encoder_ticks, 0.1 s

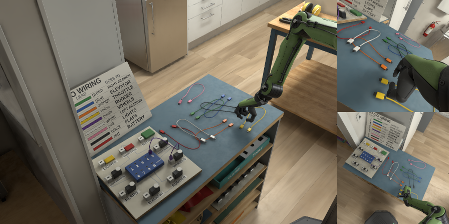R joints -64 75 102 -39 142, 206 -533 911, 11 16 -98, 34 -93 -11, 8, tips 18 31 106, 18 63 108, 6 44 74, -10 41 66. Torso joints 886. Base. Camera 975 317 1941, -30 -69 -66, -90 44 -4
1321,2903,3204,1609,3669,8,18,31,106,18,63,108,6,44,74,-10,41,66,886,0,0,2048

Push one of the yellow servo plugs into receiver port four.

1404,2810,3187,1592,3540,8,18,31,107,18,63,108,6,44,74,-10,41,66,886,0,0,2048
